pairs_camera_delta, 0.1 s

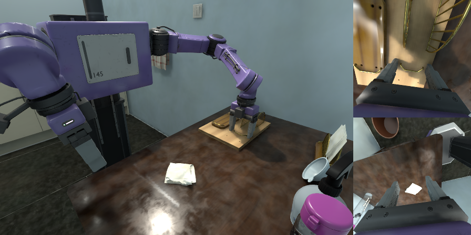R -181 77 384, 21 80 57, -60 -35 72, 69. L 268 57 749, 2 89 45, 68 32 -66, 72. Base. Camera 419, -1 -89 -45

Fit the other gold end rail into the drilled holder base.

R: position x=+0 y=+0 z=+0 rotation rx=+0.1 ry=-0.2 rz=+0.0 | L: position x=+0 y=+0 z=+0 grip=-5 | base forward=+0 left=+0 turn_left=+0.0
